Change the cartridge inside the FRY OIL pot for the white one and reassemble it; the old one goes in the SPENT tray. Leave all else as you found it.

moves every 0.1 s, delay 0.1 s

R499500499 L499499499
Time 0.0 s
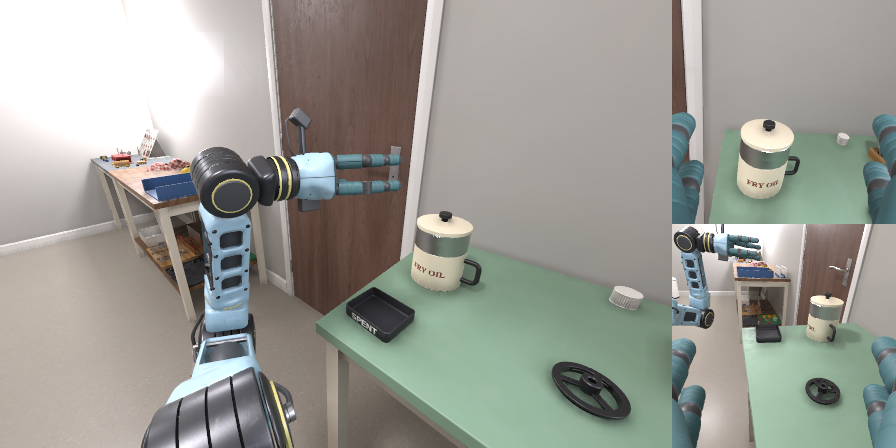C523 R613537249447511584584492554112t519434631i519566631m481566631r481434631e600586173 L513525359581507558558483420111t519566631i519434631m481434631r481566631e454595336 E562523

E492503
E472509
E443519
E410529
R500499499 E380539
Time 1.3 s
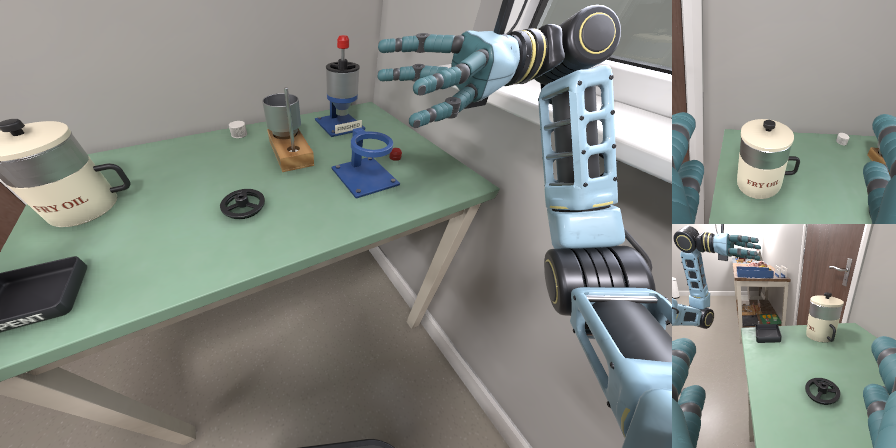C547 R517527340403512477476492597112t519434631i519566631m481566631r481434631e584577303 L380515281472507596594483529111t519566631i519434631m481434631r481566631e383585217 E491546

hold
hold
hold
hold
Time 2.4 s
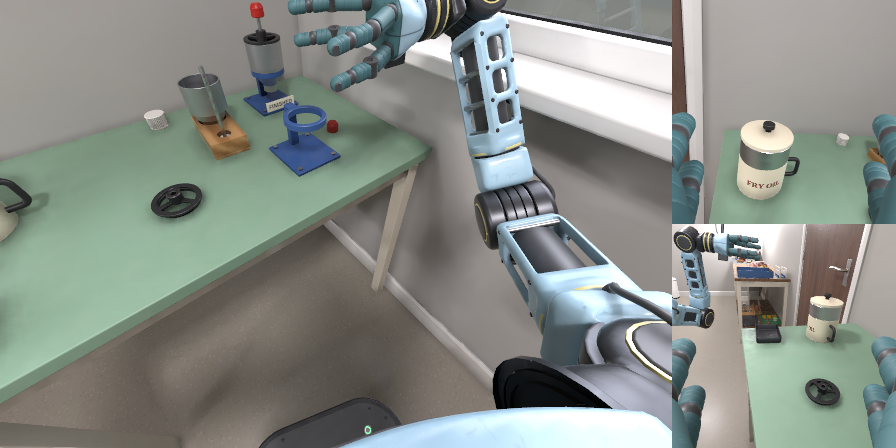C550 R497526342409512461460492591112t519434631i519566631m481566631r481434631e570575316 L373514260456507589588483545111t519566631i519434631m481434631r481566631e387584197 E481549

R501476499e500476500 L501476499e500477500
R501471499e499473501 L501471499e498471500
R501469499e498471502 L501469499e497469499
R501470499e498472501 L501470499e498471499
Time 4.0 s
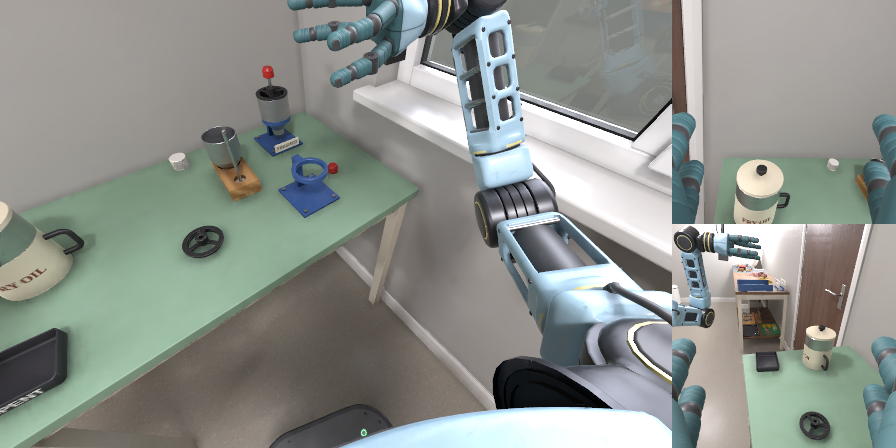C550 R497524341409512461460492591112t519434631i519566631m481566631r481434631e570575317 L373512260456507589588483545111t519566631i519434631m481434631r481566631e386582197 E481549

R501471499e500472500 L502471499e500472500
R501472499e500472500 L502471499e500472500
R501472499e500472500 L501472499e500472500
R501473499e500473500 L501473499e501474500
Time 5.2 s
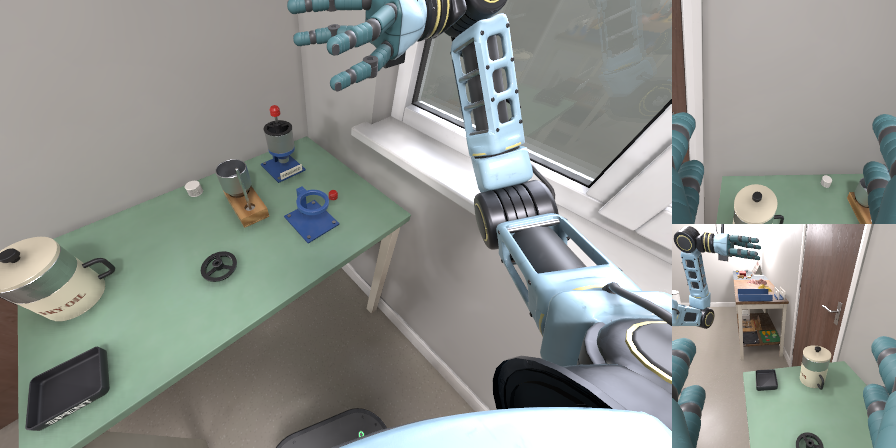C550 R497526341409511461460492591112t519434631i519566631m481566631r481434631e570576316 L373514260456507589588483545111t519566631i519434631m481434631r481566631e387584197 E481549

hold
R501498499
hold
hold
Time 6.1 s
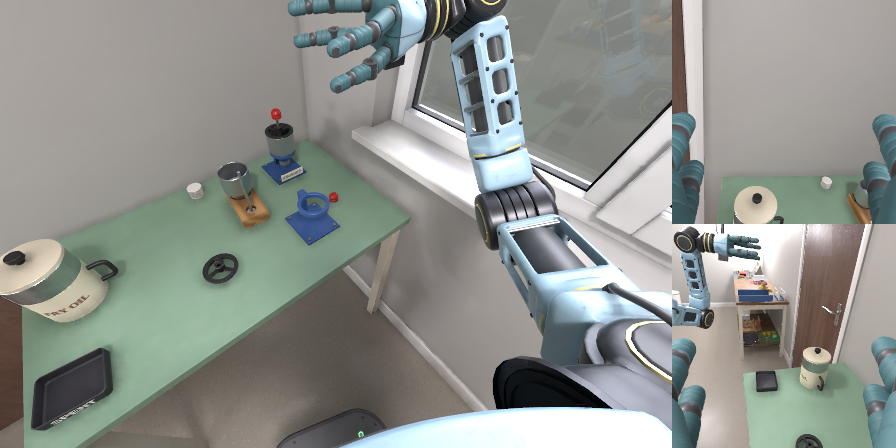C550 R497526341409511461460492591112t519434631i519566631m481566631r481434631e570576317 L373514260455507589588483545111t519566631i519434631m481434631r481566631e387584197 E481549

B516504538
B520504548
B524505557
B527506564
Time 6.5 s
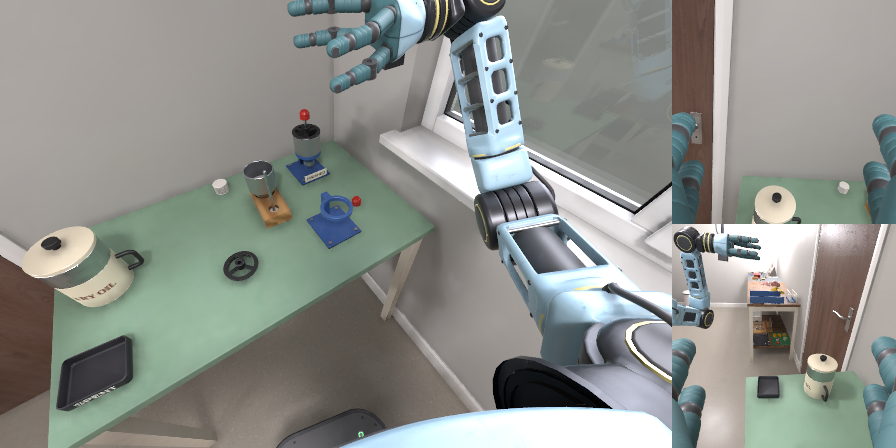C550 R497526342409511461460492591112t519434631i519566631m481566631r481434631e567575319 L373514260455507589588483545111t519566631i519434631m481434631r481566631e387584196 E481549

B529507570
B532507576
B534507580
B535508583
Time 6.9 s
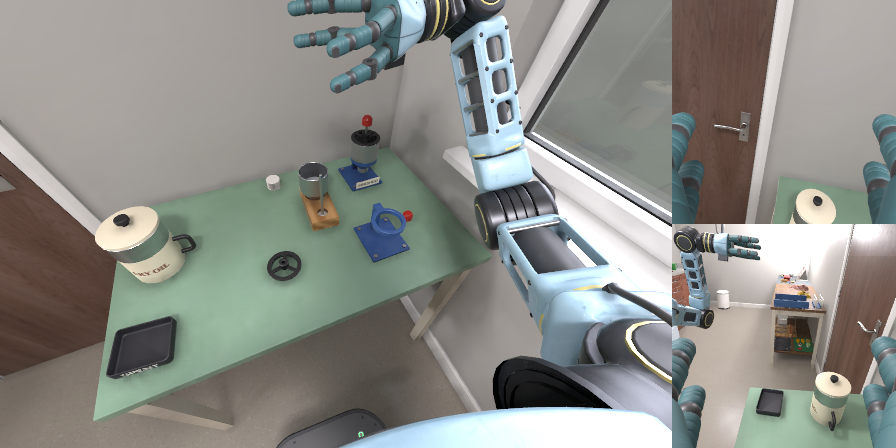C550 R497526342409511461460492591112t519434631i519566631m481566631r481434631e566576320 L373514260456507589588483545111t519566631i519434631m481434631r481566631e387584195 E481549

B535509584
B535509585
B535508584
B534508581
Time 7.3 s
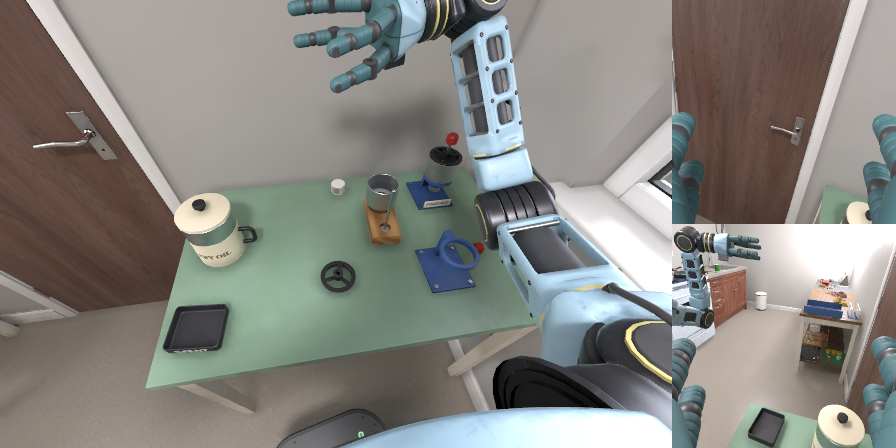C550 R497526341409511461460492591112t519434631i519566631m481566631r481434631e566575320 L373514260456507589588483545111t519566631i519434631m481434631r481566631e387584195 E481549

B532507577
B529507571
B527506565
B524505558
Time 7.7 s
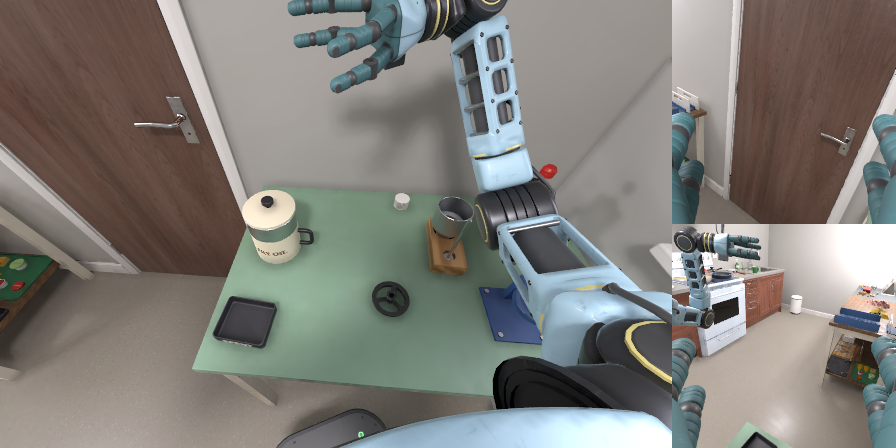C550 R497526341409512461460492591112t519434631i519566631m481566631r481434631e568575318 L373514260456507589588483545111t519566631i519434631m481434631r481566631e387584195 E481549

B521504550
B517503540
B513502530
B508502520
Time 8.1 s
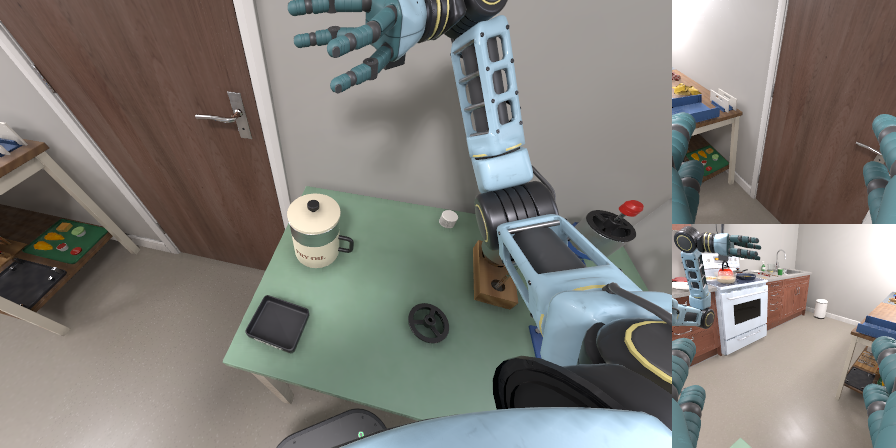C550 R497526341409512461460492591112t519434631i519566631m481566631r481434631e570575317 L373514260456507589588483545111t519566631i519434631m481434631r481566631e387584196 E481549

B504501510
hold
hold
hold
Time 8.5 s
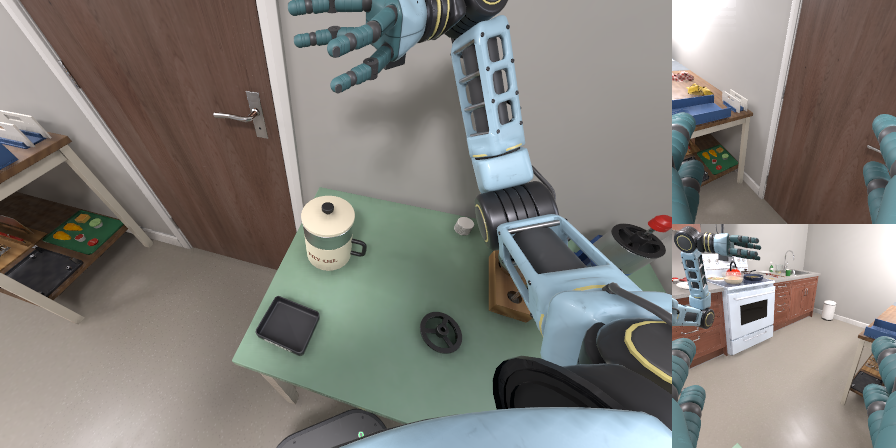C550 R497526341409512461460492591112t519434631i519566631m481566631r481434631e571576316 L373514260456507589588483545111t519566631i519434631m481434631r481566631e387584197 E481549

hold
hold
hold
hold
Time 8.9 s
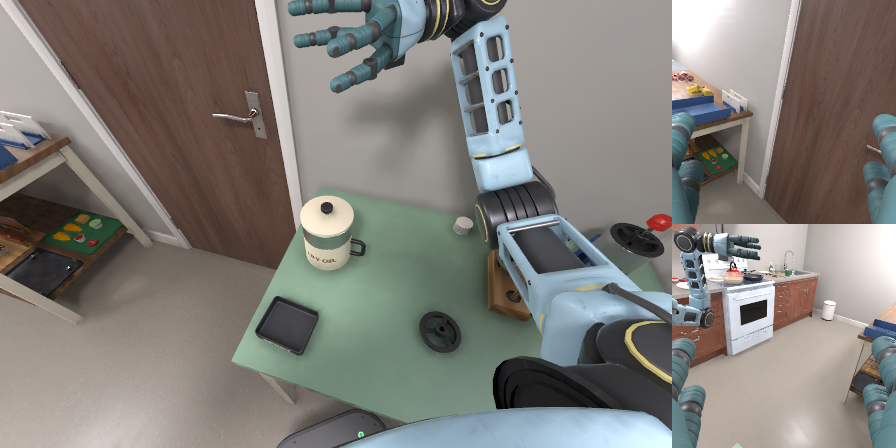C550 R497526341409512461460492591112t519434631i519566631m481566631r481434631e570575316 L373514260456507589588483545111t519566631i519434631m481434631r481566631e387584197 E481549

hold
hold
hold
L507504504499507500500t500497500i500504500m500504500r500496500
L515510511498514500500t500488500i500512500m500512500r500488500
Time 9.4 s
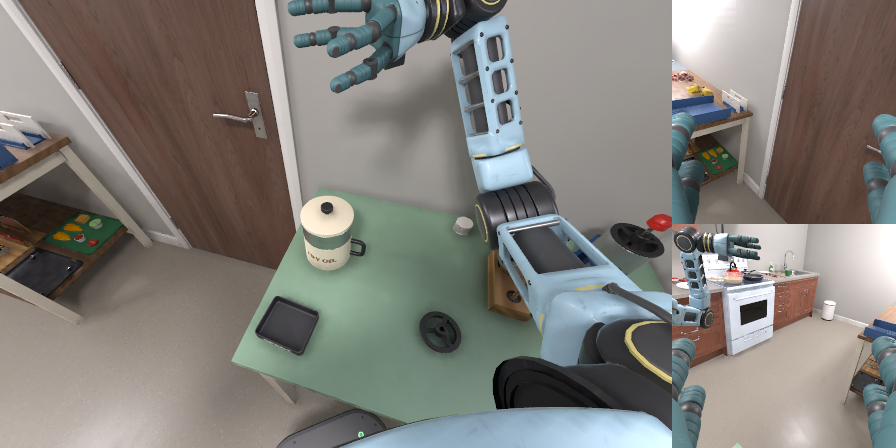C550 R497526341409512461460492591112t519434631i519566631m481566631r481434631e570575316 L374514260457508590588483544111t519565631i519435631m481435631r481565631e387584197 E481549

L525518520496523500500t500488500i500512500m500512500r500488500
L533524528494530500500t500489500i500511500m500511500r500489500
L540529534493534500500t500489500i500511500m500511500r500489500
L545532537493537501500t500489500i500511500m500511500r500489500
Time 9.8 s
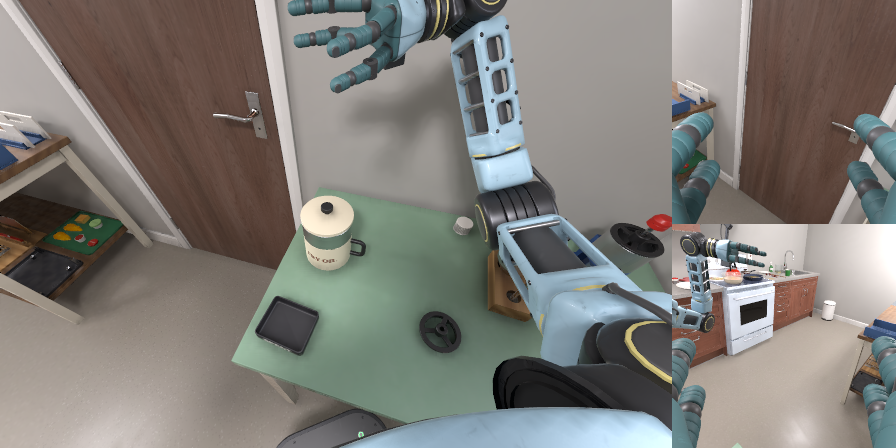C550 R497526341409512461460492591112t519434631i519566631m481566631r481434631e570575316 L384522269485513598597485517087t519551631i519448631m481448631r481552631e389589200 E481549

L548534539493536502500t500489500i500511500m500511500r500489500
L549534540493535503500t500489500i500511500m500511500r500489500
L550534540493533503500t500489500i500511500m500511500r500489500
L550534540493531504500t500489500i500511500m500511500r500489500
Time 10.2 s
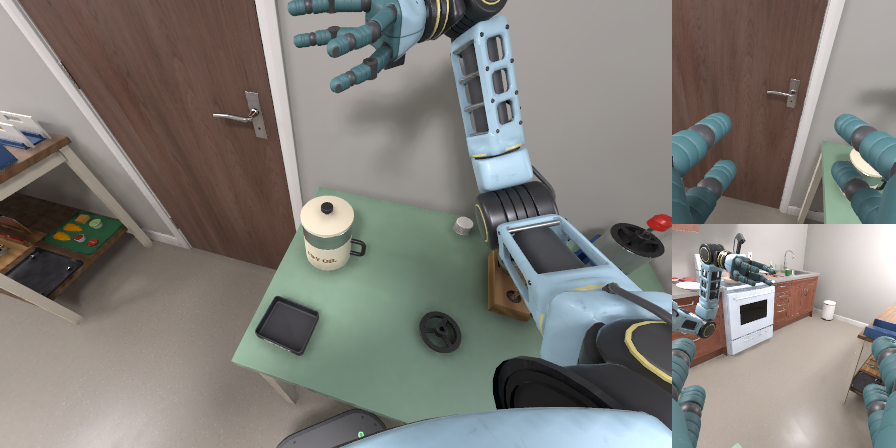C550 R497526341409512461460492591112t519434631i519566631m481566631r481434631e570575316 L400533283524522595597487478060t519537631i519461631m481461631r481539631e391592202 E481549

L550535540493529504500t500495500i500505500m500505500r500495500
L550535540494527505500t500496500i500505500m500505500r500495500
L551535540494525505500t500497499i500504499m500504499r500496499
L552535539495523506500t500490498i500514497m500514497r500486497
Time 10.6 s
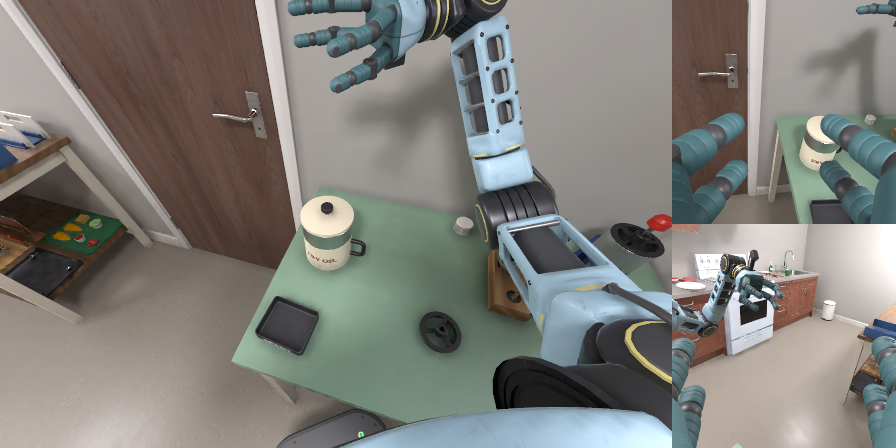C550 R497526341409512461460492591112t519434631i519566631m481566631r481434631e570575316 L417545297552530580585489449047t519531631i519467631m481467631r481533631e388589205 E481549

L552535539495521506500t500496499i500505499m500505499r500495499
L551536539496520506500t500502500i500500501m500500501r500500501
L551536539496518506500t500505501i500496501m500496501r500504501
L551536539496516507500
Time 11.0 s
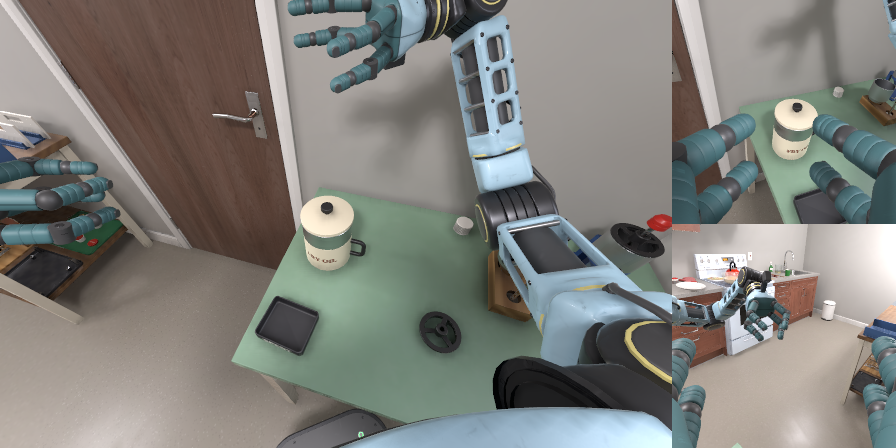C550 R497526341409512461460492591112t519434631i519566631m481566631r481434631e570575316 L435558310567538564572491431040t519529631i519472631m481472631r481528631e384582215 E481549

L552535539496515508500i500498500m500498500r500502500
L553535539497513508500
L553535539498512508500
L554535539498510508500
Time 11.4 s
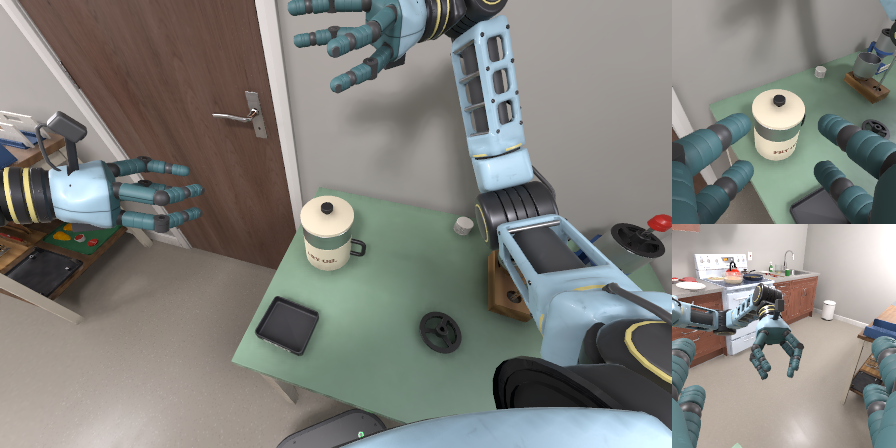C550 R497526341409512461460492591112t519434631i519566631m481566631r481434631e570575316 L452570323573546550560493420043t519530631i519470631m481470631r481530631e389585235 E481549

L553535539498508508500
L553535539498506508500
L553536538498504508500
L553536538498503508500
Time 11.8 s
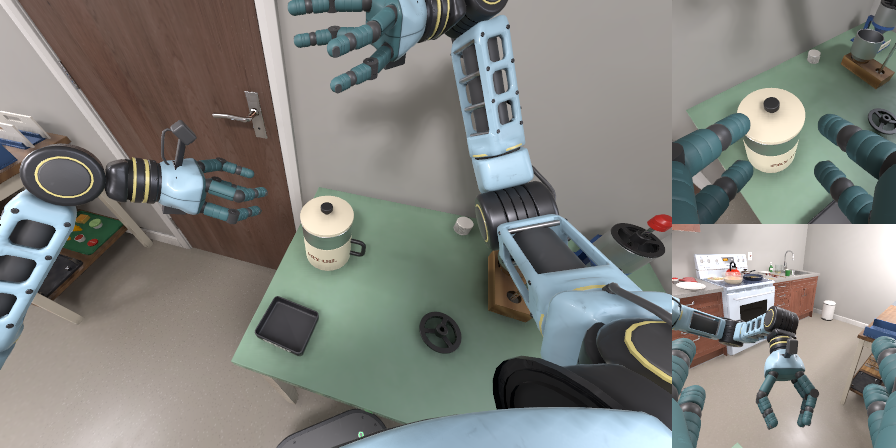C550 R497526341409512461460492591112t519434631i519566631m481566631r481434631e570575316 L470582336573554542553496415043t519530631i519470631m481470631r481530631e400587251 E481549

L553536538498500508500
L552535537498498508500
L549533535498496508500
L543529531499495507500
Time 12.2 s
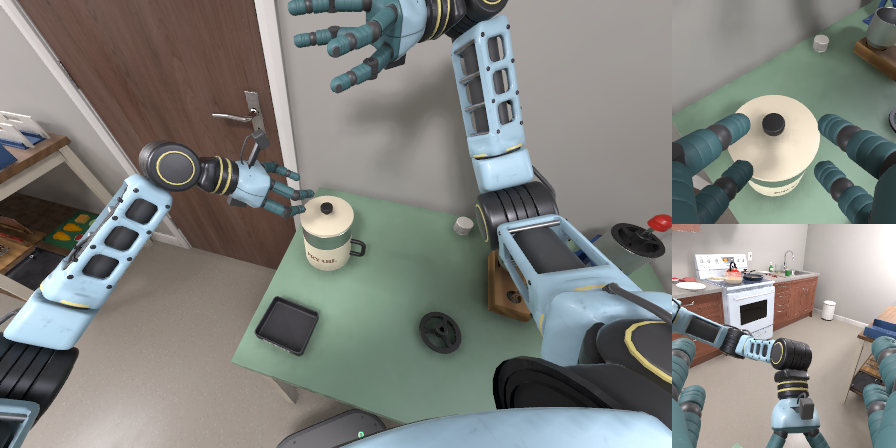C550 R497526341409511461460492591112t519434631i519566631m481566631r481434631e570575316 L487594349568561540553497415043t519530631i519470631m481470631r481530631e414586264 E481549

L534523524499495506500
L524516518500495504500
L514509510500496503500
hold
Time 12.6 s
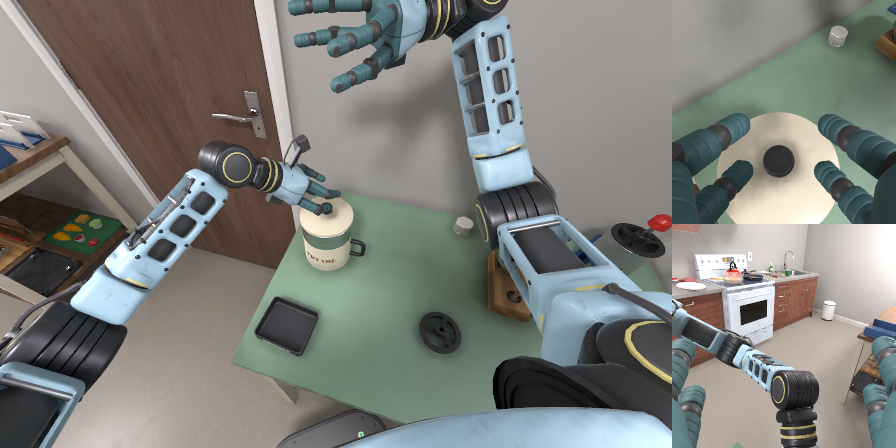C550 R497526341409511461460492591112t519434631i519566631m481566631r481434631e570575316 L496601357562566542557499418043t519530631i519470631m481470631r481530631e423585270 E481549

hold
hold
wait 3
L499499497
hold
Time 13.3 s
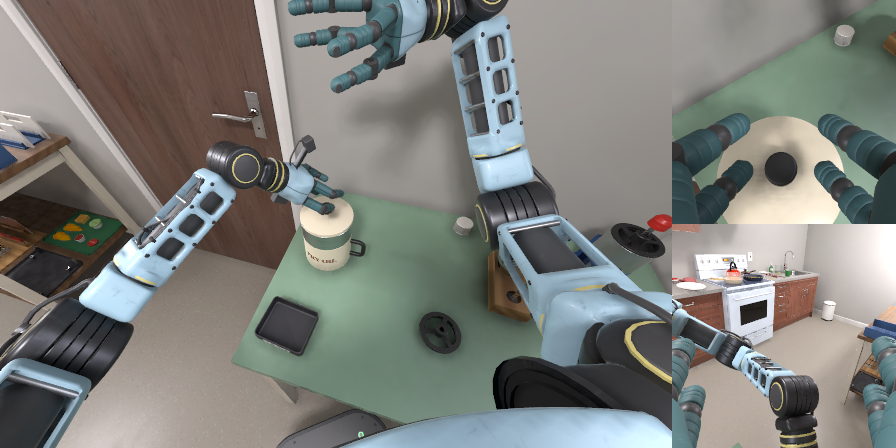C550 R497526341409511461460492591112t519434631i519566631m481566631r481434631e570576316 L497601357561566543558500418043t519530631i519470631m481470631r481530631e424585270 E481549

hold
hold
hold
L501506502
L502512504501500499500
